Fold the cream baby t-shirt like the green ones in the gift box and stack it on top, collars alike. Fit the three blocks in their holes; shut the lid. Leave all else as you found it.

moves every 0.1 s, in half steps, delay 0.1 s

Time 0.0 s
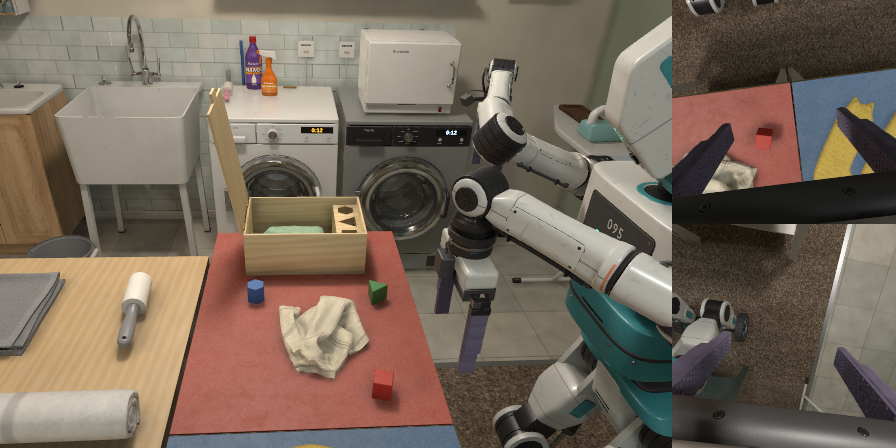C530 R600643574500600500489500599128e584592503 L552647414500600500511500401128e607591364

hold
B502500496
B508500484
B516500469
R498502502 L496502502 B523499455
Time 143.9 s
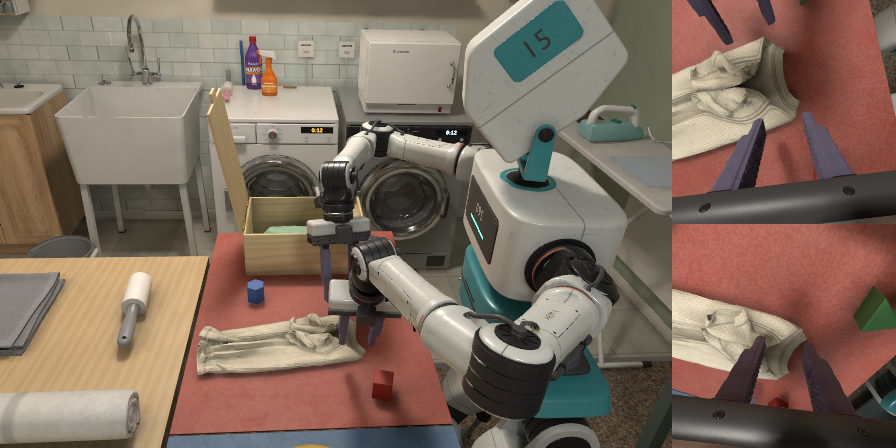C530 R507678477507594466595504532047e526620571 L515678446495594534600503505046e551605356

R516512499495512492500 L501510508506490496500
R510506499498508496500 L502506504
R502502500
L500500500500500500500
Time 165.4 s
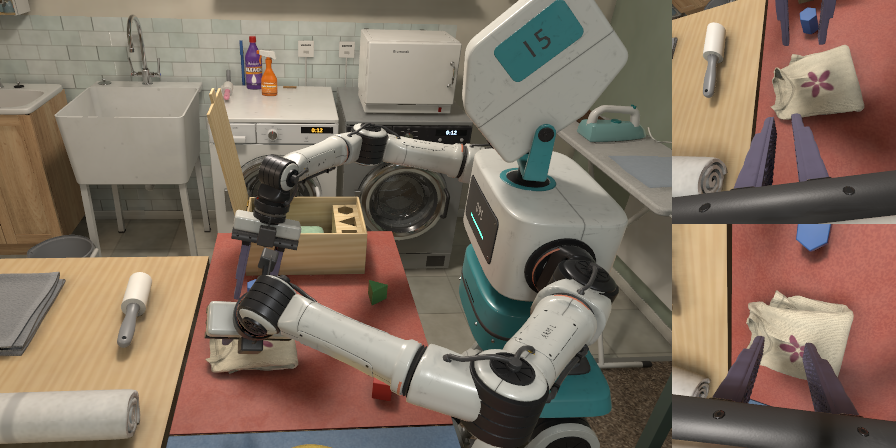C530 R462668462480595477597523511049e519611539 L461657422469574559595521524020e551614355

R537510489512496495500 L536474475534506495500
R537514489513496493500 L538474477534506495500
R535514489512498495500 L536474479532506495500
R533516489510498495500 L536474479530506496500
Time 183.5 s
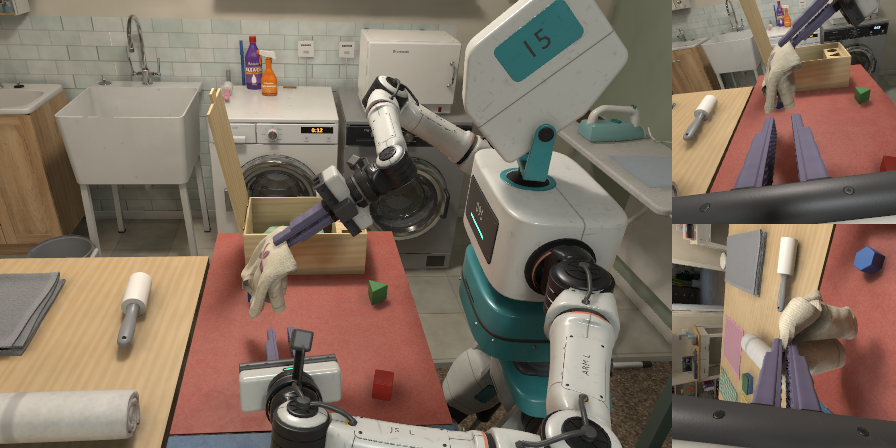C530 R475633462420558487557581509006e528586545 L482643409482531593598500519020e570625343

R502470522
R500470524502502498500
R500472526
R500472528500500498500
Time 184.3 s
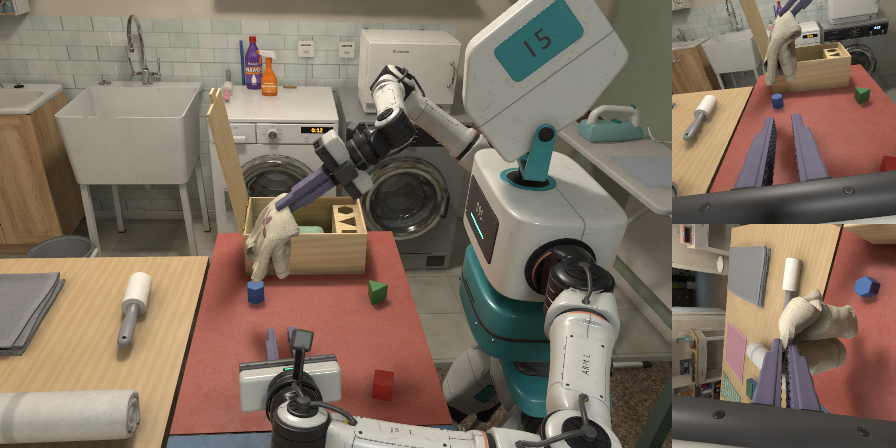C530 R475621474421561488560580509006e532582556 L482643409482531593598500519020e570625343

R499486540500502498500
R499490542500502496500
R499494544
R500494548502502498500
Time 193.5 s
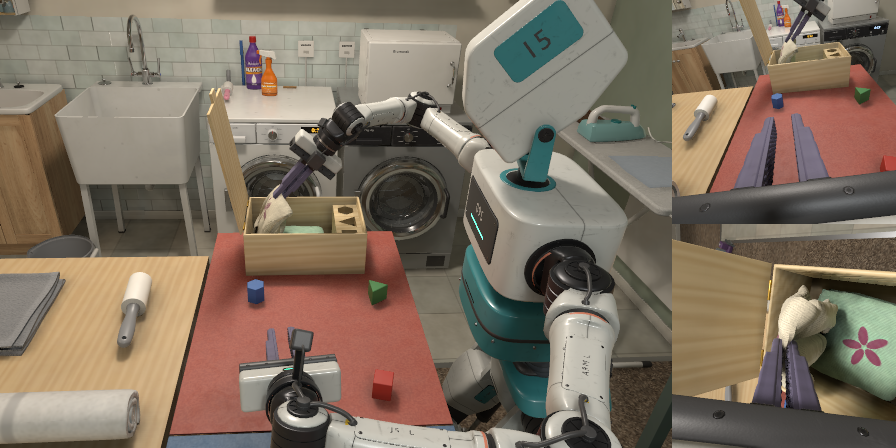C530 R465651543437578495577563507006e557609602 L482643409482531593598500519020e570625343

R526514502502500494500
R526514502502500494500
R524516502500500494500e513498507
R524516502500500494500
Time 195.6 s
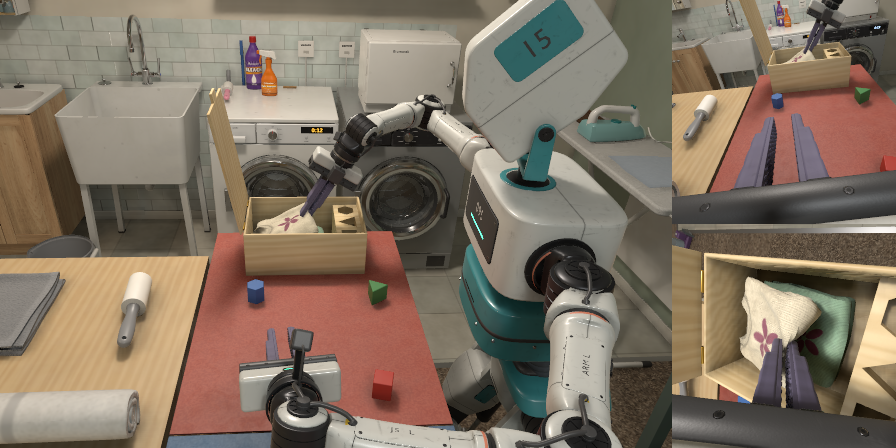C530 R482664545450586495586550508006e563612606 L482643409482531593598500519020e570625343

R508508501502500498500
R508510501502500496500
R508510501
R508508501500500496500
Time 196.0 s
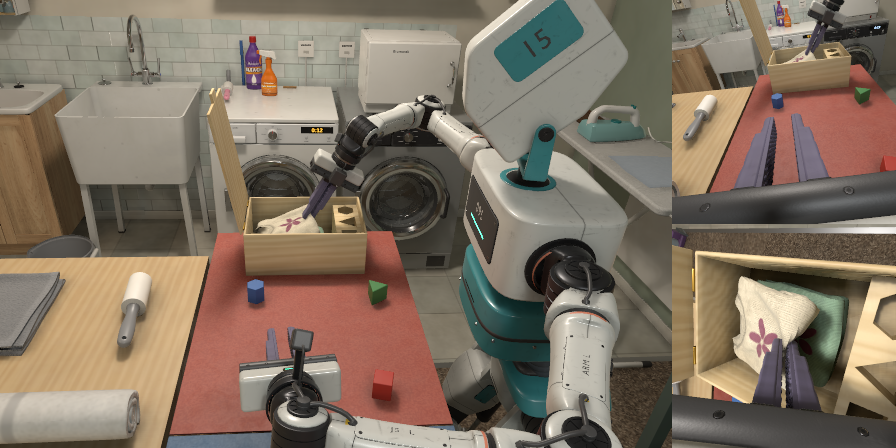C530 R484666545452588496587548508006e563613606 L482643409482531593598500519020e570625343

R508508501500500496500
R508510501
R508510501502500496500
R508510501
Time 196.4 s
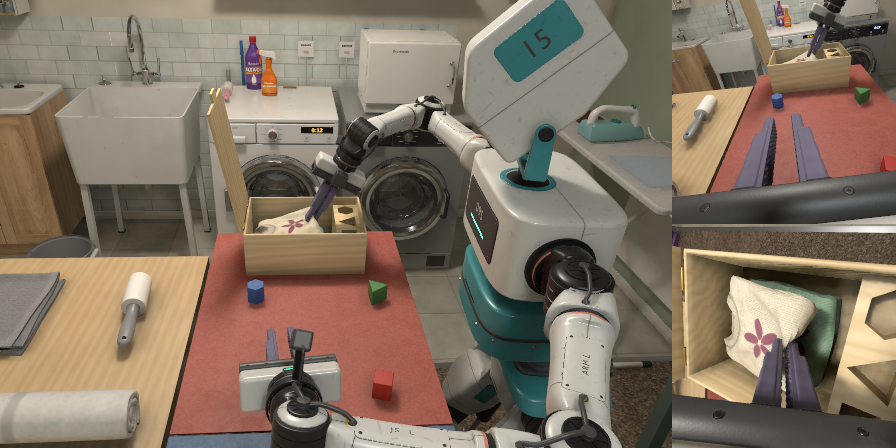C530 R485668545454589496588546508006e564613606 L482643409482531593598500519020e570625343

R506510500500500496500
R506510500500500496500
R506510502
R506510502500500498500
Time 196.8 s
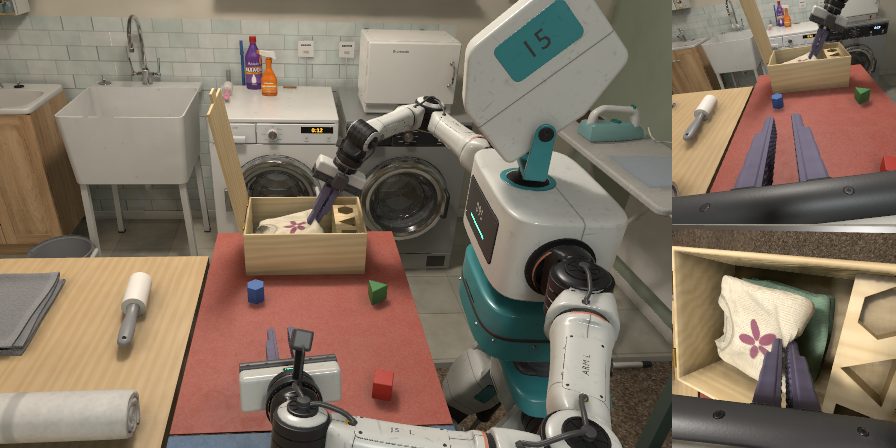C530 R487670545456590496590544508006e563614606 L482643409482531593598500519020e570625343

R506510500500500498500
R506512500
R504512500502500498500
R504510502502500496500
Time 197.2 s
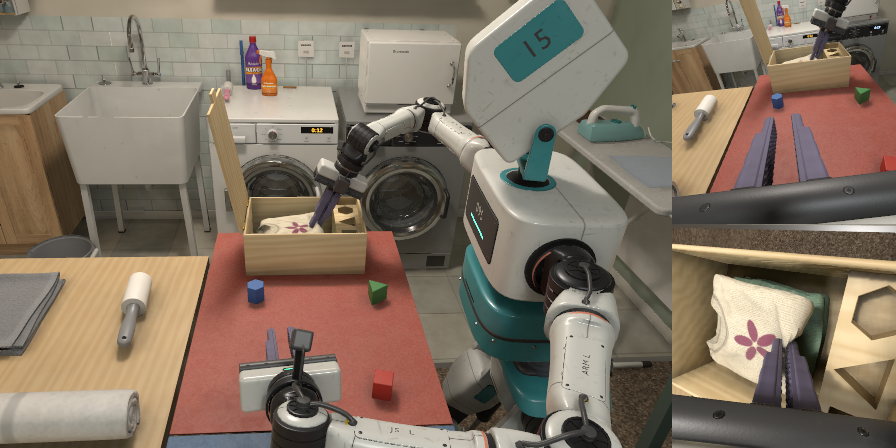C530 R488673546457590496590543508006e564614607 L482643409482531593598500519020e570625343

R504510500
R504510500500500498500
R502510500
hold
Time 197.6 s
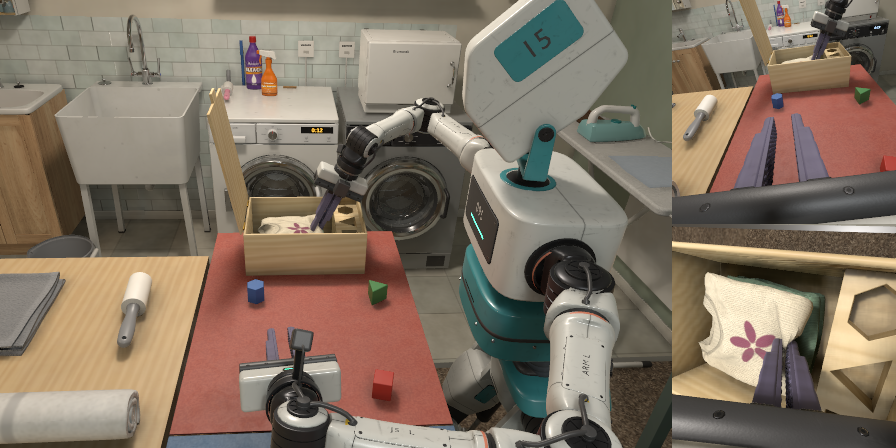C530 R489675546459591497591541509006e563615606 L482643409482531593598500519020e570625343

hold
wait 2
R500500502500500498520
hold
R500500500500500500500
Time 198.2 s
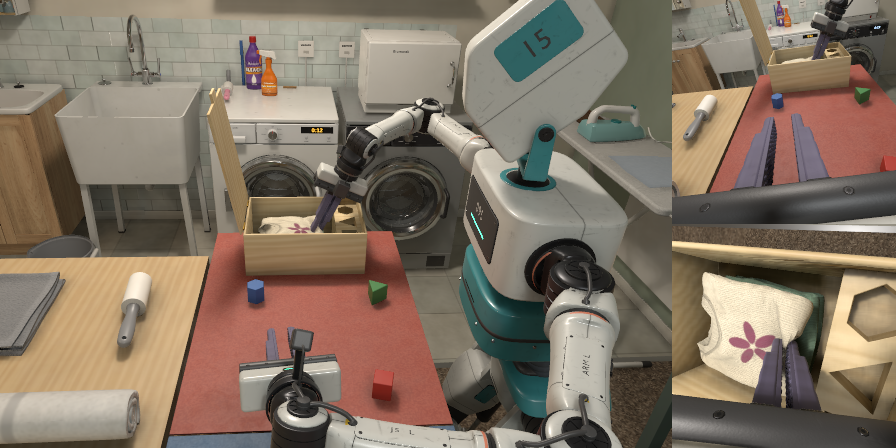C530 R489675546460591497591540509006e563615606 L482643409482531593598500519020e570625343

hold
hold
hold
hold
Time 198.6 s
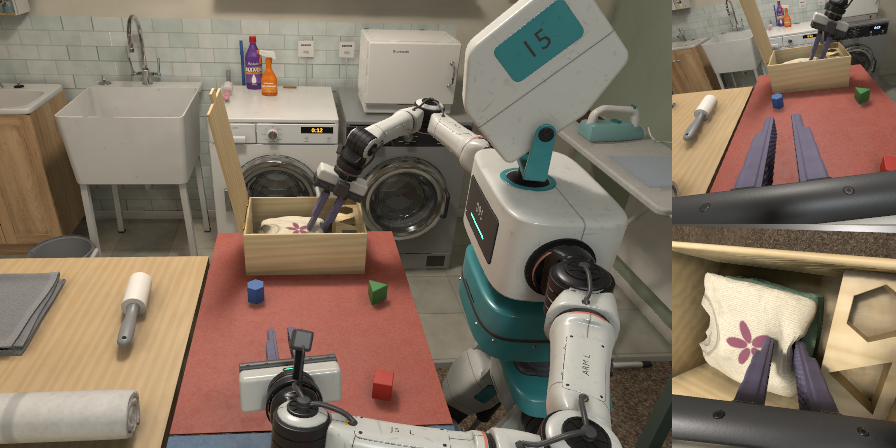C530 R489675546460591497591540509026e563615606 L482643409482531593598500519020e570625343

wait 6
R504492500
R508486499
R512482499
R512480499
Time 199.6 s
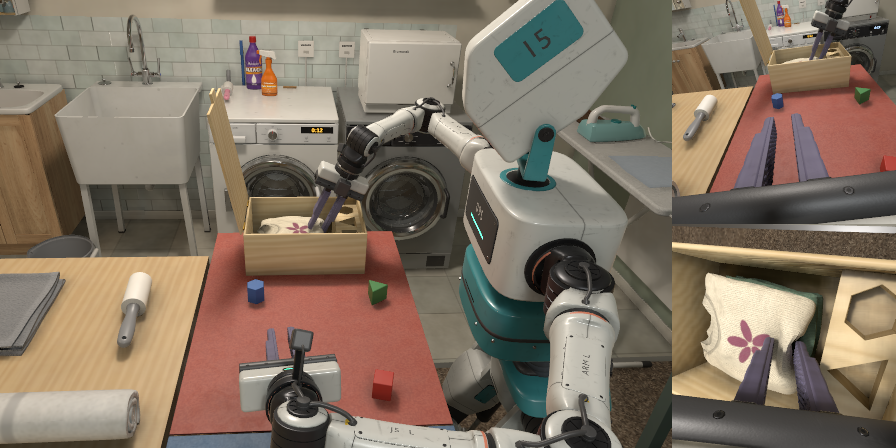C530 R490674546460591497591540509026e564615607 L482643409482531593598500519020e570625343

R510474501500500502500
R506472502500500500500
R504470500500500494500e494484494
R502466500501500490500e487474491
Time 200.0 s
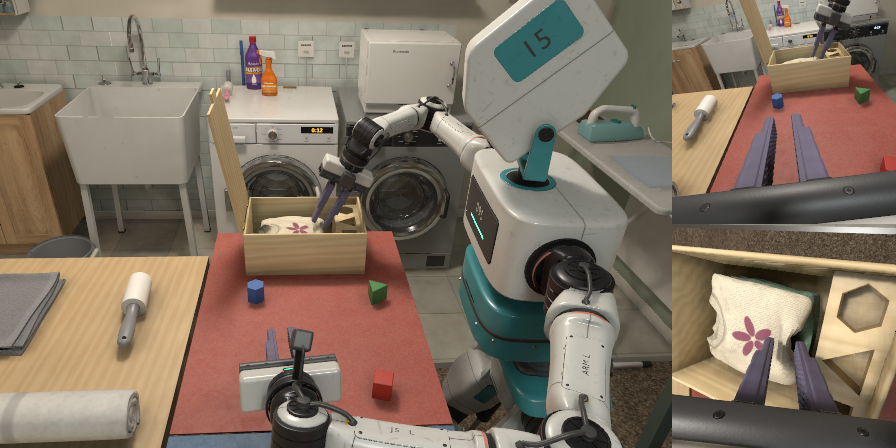C530 R492669546459591497591541508026e565614607 L482643409482531593598500519020e570625343

R500464500501500486500e481474487
R498464500501500486500
R498466500501500486500
R498468498501500486500
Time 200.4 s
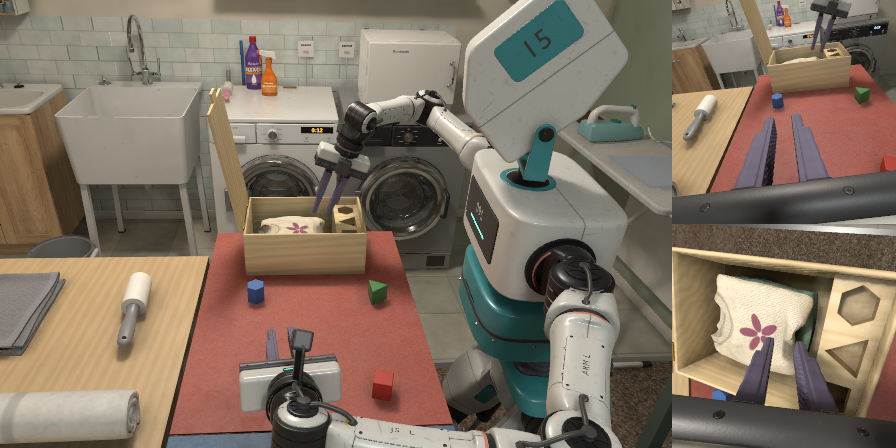C530 R492661546468595497594532509026e562609605 L482643409482531593598500519020e570625343

R496472494501500486500
R495474490501500486500
R495476486501500488500
R495480484501500490500
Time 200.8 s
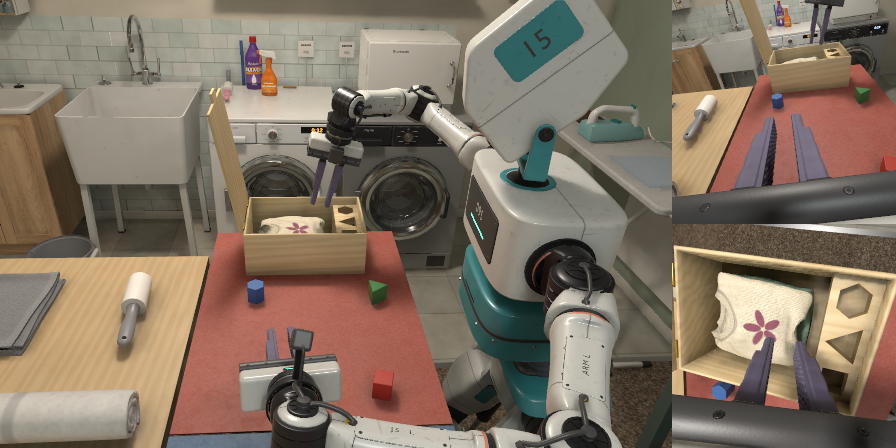C530 R491654545479598498597522509026e556604600 L482643409481531593598500519020e570625343

R493484485501500490500
R493486483501500490500
R495488484501500492500
R497490488502500494500
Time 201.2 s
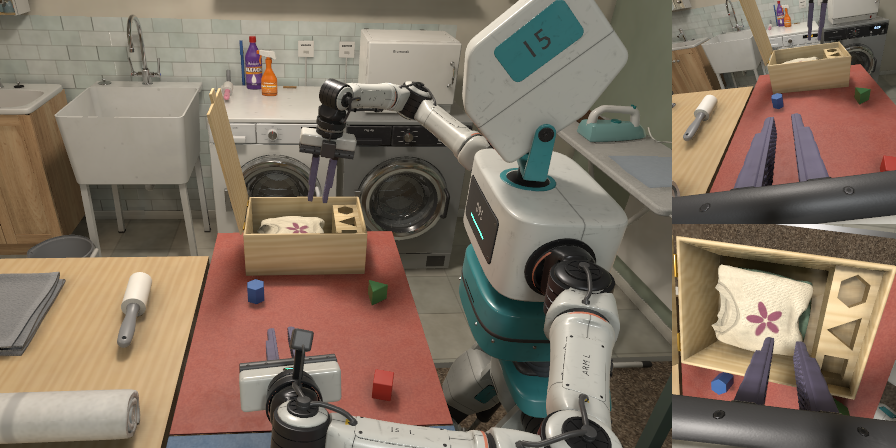C530 R490650541487599499599513509026e550601595 L482643409481531593598500519020e570625343

R498494494
hold
hold
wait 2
R497502490500500500531
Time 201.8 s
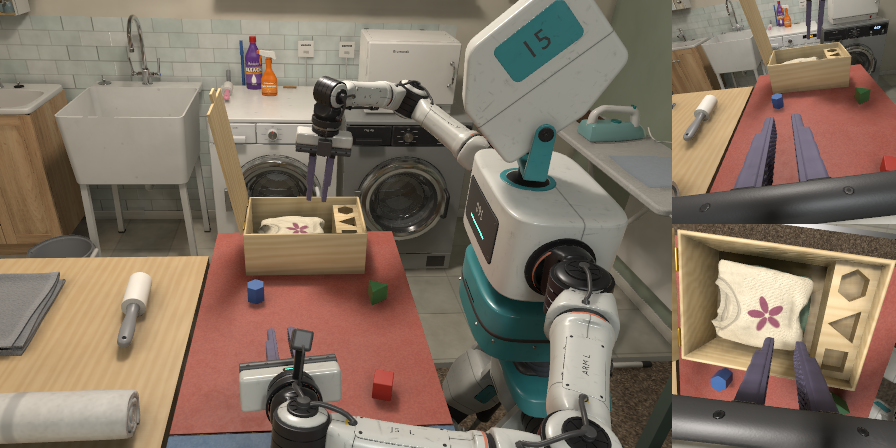C530 R489649540489599499599511509026e547600593 L482643409481531593598500519020e570625343

R492502481
R488500473500500498500
R486500471
R486500469500498498500
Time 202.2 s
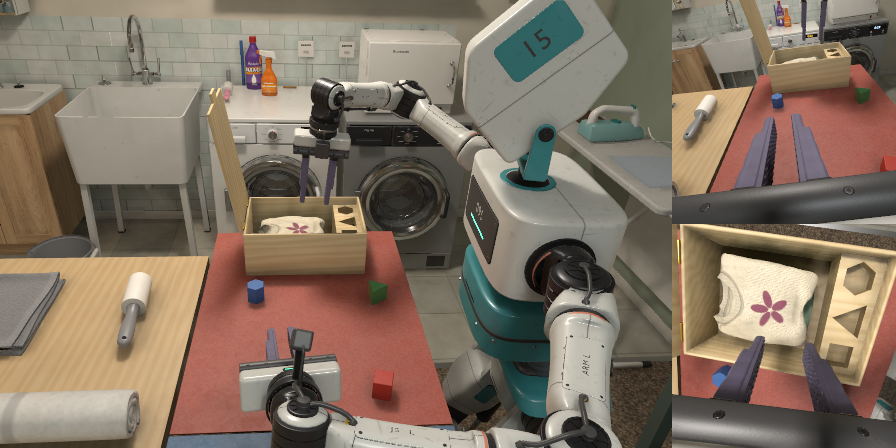C530 R488649536490599499599510509057e545599590 L482643409481531593598500519020e570625343

R483500467
R481502463500500498500
R481502461500500498500
R479502460
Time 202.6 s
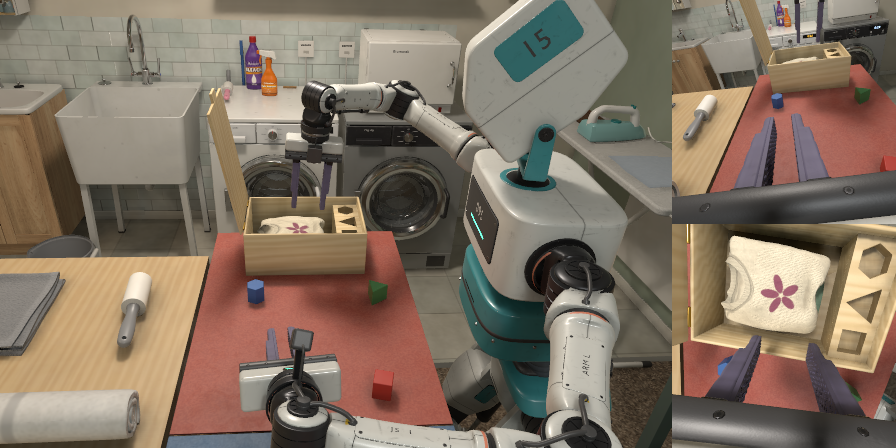C530 R484649529492600499599508510057e539598584 L482643409481531593598500519020e570625343

R477502458500498498500
R475504458
R473506458500500498500e476492456
R473506458500500498500
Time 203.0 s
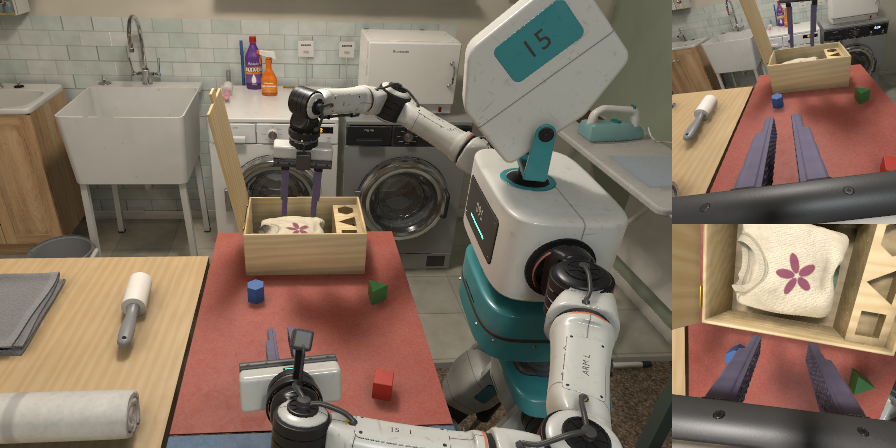C530 R479650519494600499599506511057e533597575 L482643409481531593598500519020e570625343

R471506458500498498500
R466510457500498498500
R464514455500498498500
R464522455500498498500
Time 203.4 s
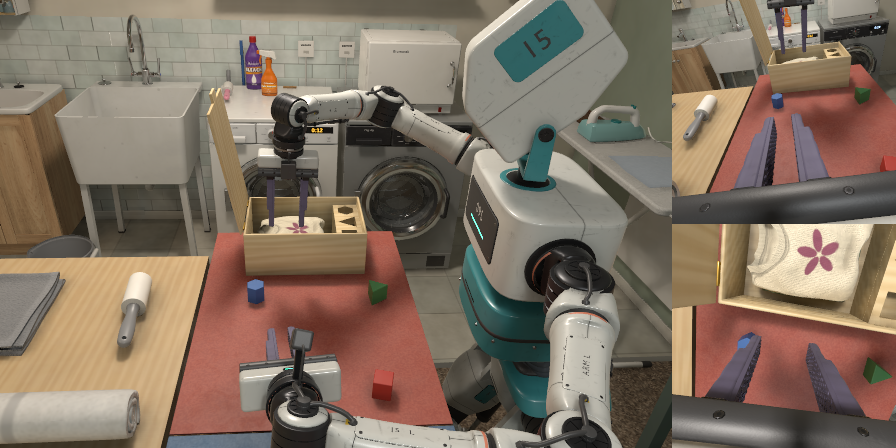C530 R473652510496600499599504511057e528597563 L482643409481531593598500519020e570625343

R465526459502496498500
R465528463
R467530466500498498500
R472530474500498498500
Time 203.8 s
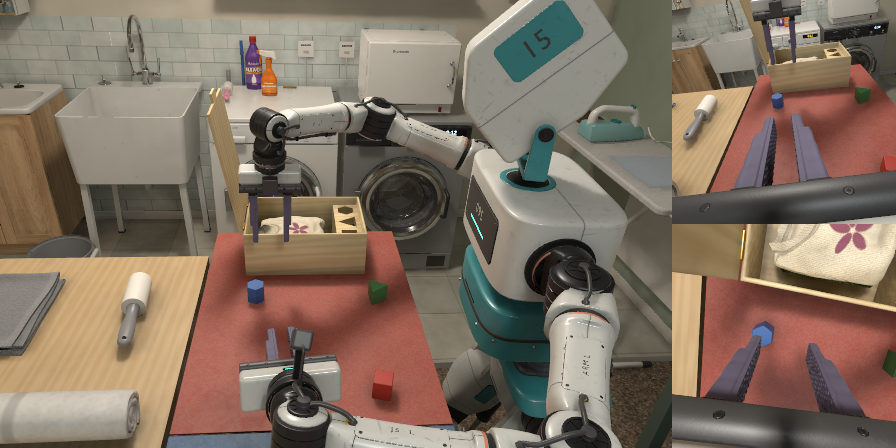C530 R465657501498600500599501514057e523600549 L482643409481531593598500519020e570625343

R478530480500498500500
R483532485
R485532491
R488534495500500500500
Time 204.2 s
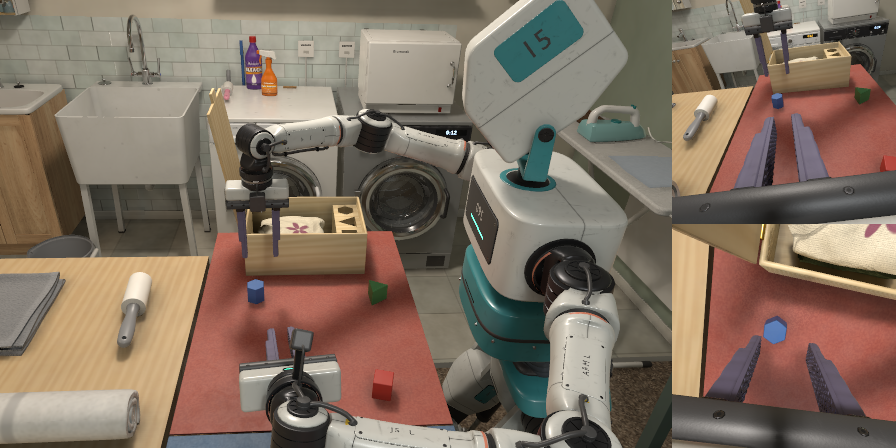C530 R460664496500600500599500515057e520604540 L482643409481531593598500519020e570625343

R490536495
R494536494
R494532498
R496528498
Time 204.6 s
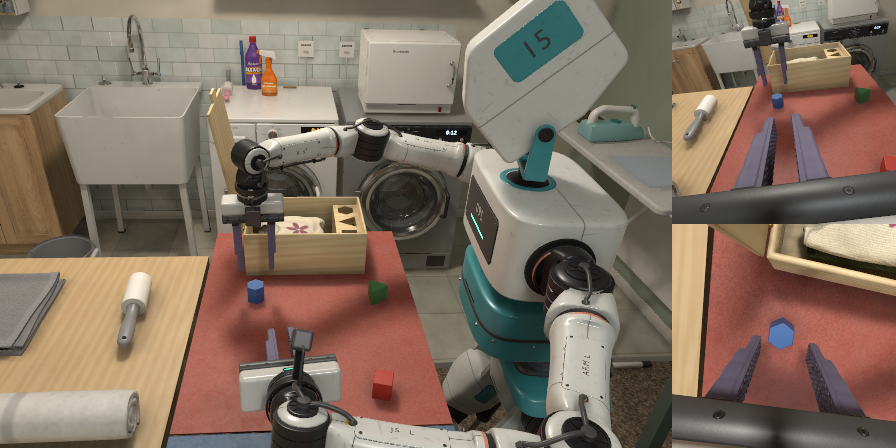C530 R458672495500600500599500515057e519609538 L482643409481531593598500519020e570625343

R498526498
R500516500
hold
hold
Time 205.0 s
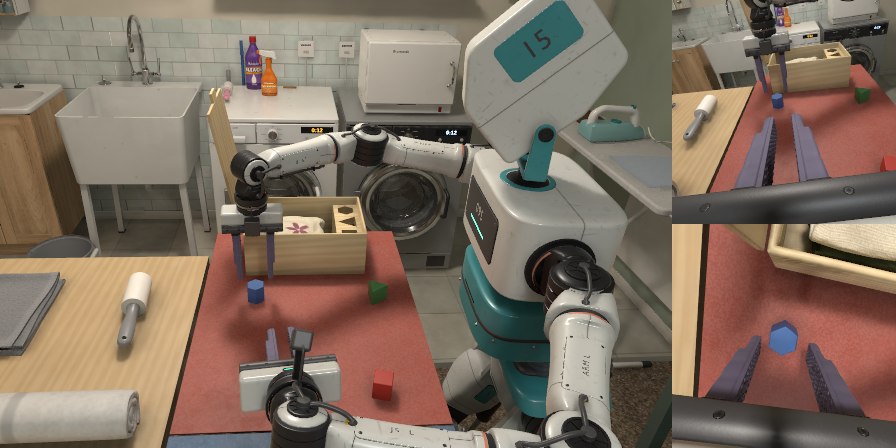C530 R457677494500600500599500515057e519611538 L482643409482531593598500519020e570625343

hold
R498506500
R498512500
R500518500
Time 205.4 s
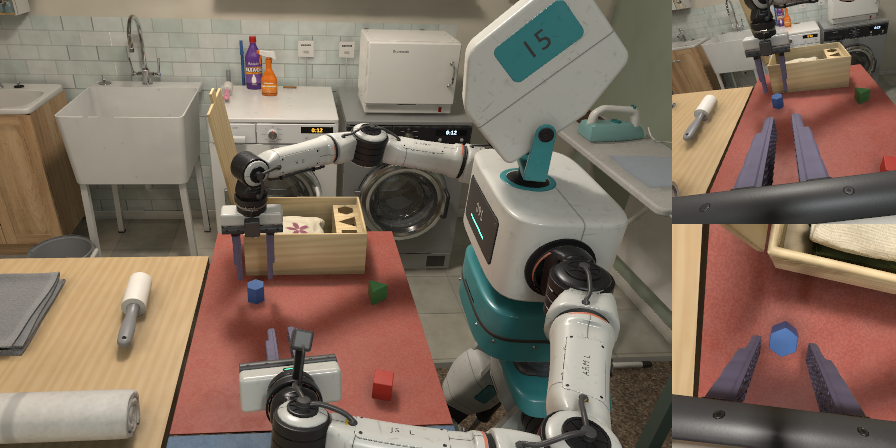C530 R457678495500600500599500515057e519612538 L482643409482531593598500519020e570625343

R500520500500498500500
R498522500
R498522500
R500518498
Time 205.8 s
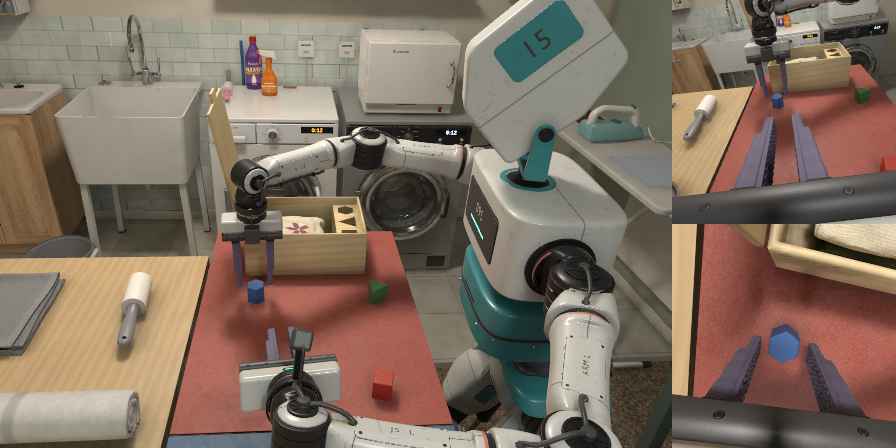C530 R457682494500600500599500516057e518614538 L482643409482531593598500519020e570625343

R500514500
R500508500
hold
hold
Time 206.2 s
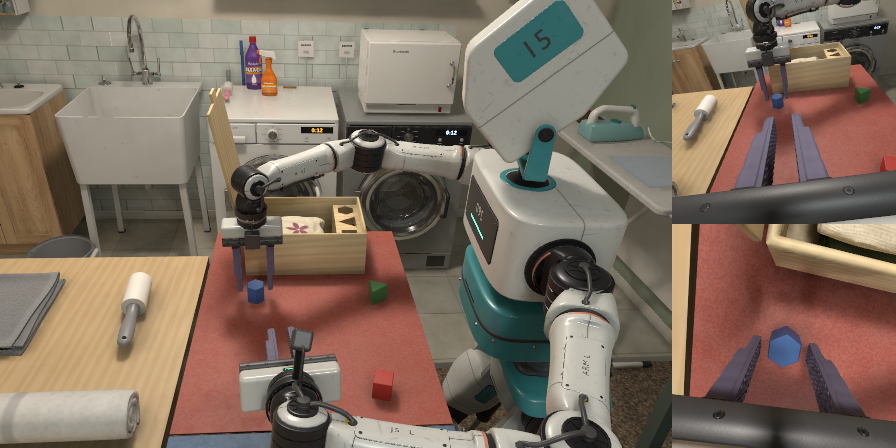C530 R457685494500600500599500516057e518615538 L482643409482531593598500519020e570625343

R500500500500500500494
hold
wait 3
R500500500500500500494
hold
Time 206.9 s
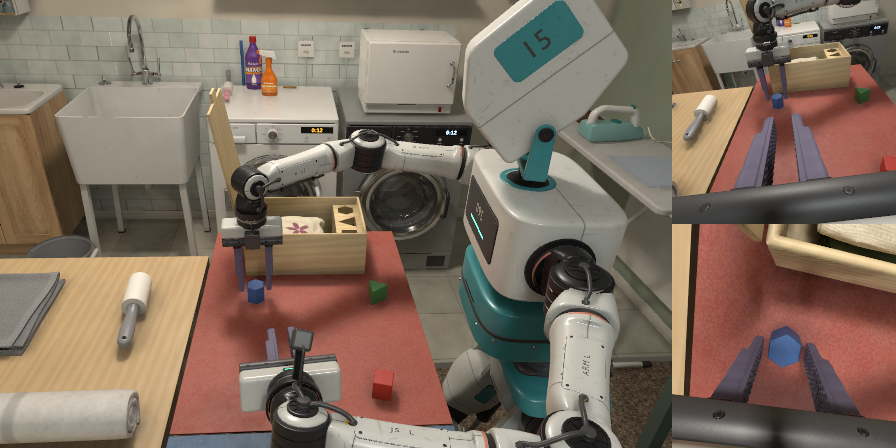C530 R457685494500600500599500516045e518615538 L482643409482531593598500519020e570625343

R500500500500500500494
hold
R500500500500500500494
hold
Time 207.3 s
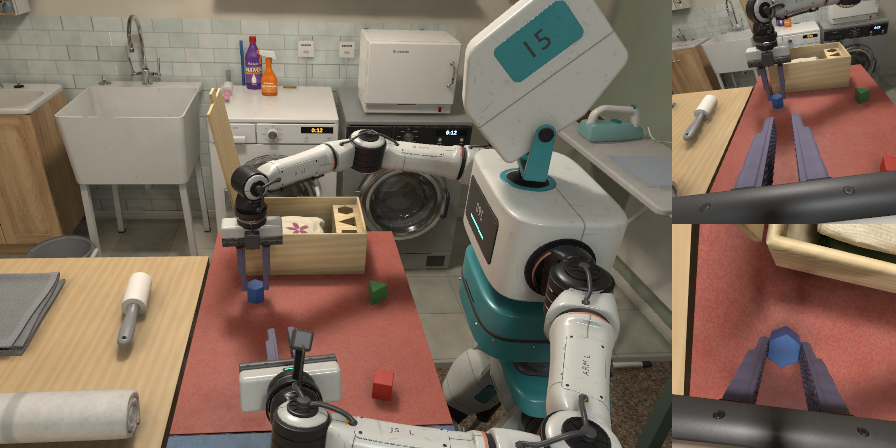C530 R457685494500600500599500516038e518615538 L482643409482531593598500519020e570625343

R500500500500500500494
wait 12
R500488500
R500478500
R502472500
R502472500
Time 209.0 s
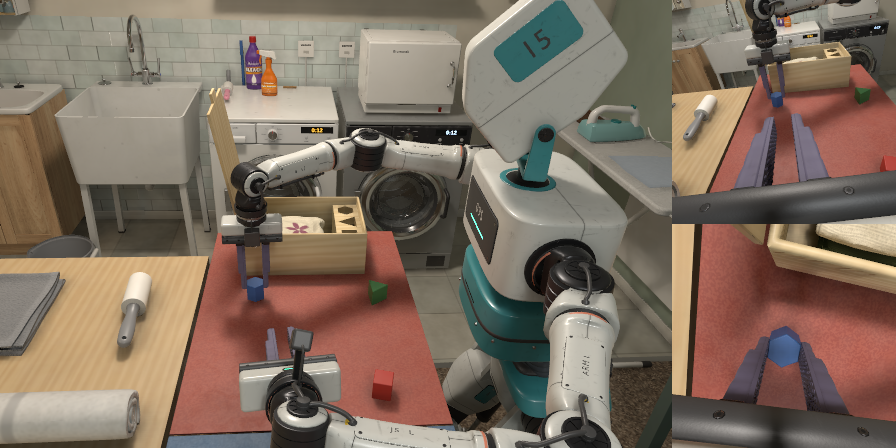C530 R457683494500600500599500516038e518614538 L482643409482531593598500519020e570625343

R502470502
R504468502
R504466502
R506464502
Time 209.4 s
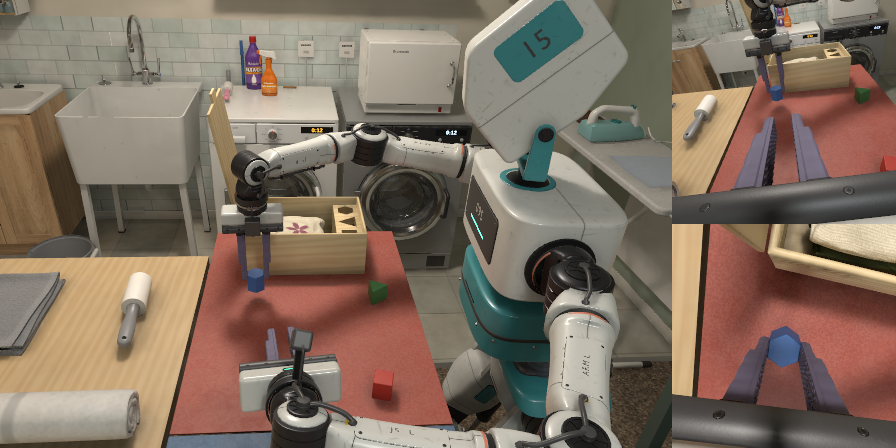C530 R458676495500600500599500516038e519611538 L482643409482531593598500519020e570625343

R506464504500500498500
R508464503
R510462505
R513458509
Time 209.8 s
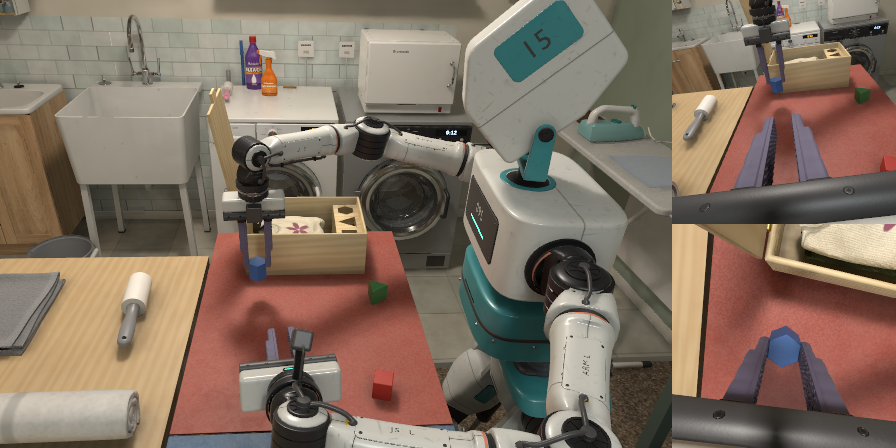C530 R459668495501600500599499516038e520607539 L482643409482531593598500519020e570625343

R517456513
R521454516
R526456520
R530456524
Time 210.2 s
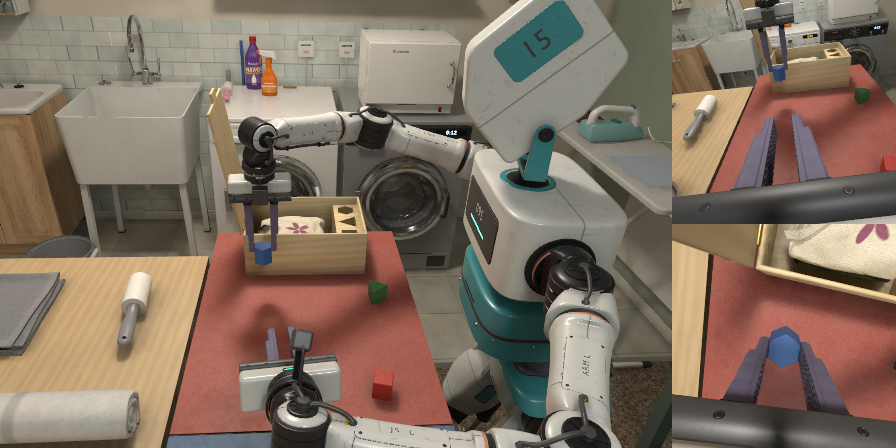C530 R463658498500600500599500516038e521602544 L482643409482531593598500519020e570625343

R532462528
R532468530e517476543
R531478532
R531486534
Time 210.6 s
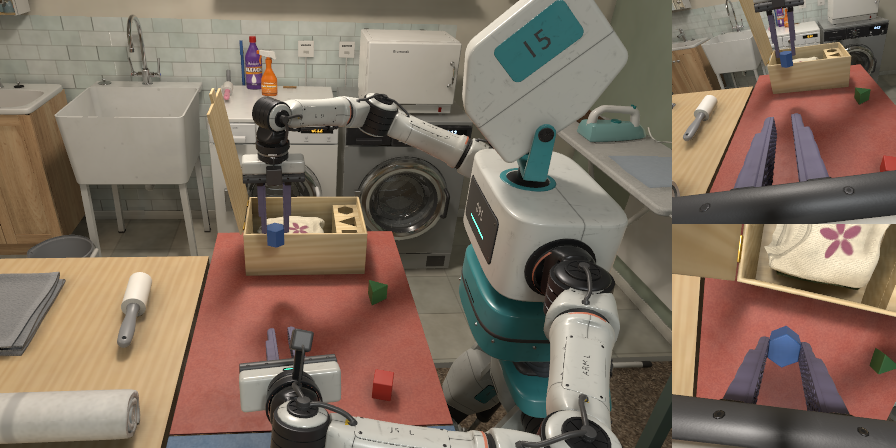C530 R469650504500600500599500516038e524597553 L482643409482531593598500519020e570625343

R529492536500502498500
R529494540
R530494546500504500500
R528494550500504500500
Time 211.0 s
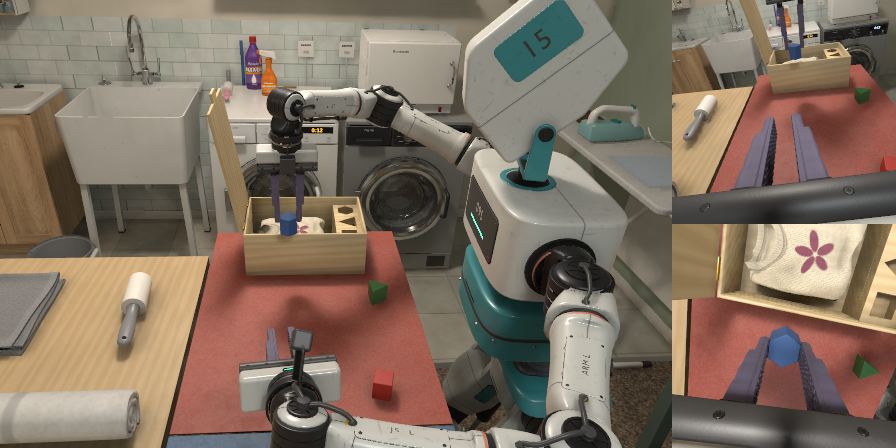C530 R476648512500600500599500515038e528595563 L482643409482531593598500519020e570625343

R528494552
R528496548500502498500
R516498531
hold
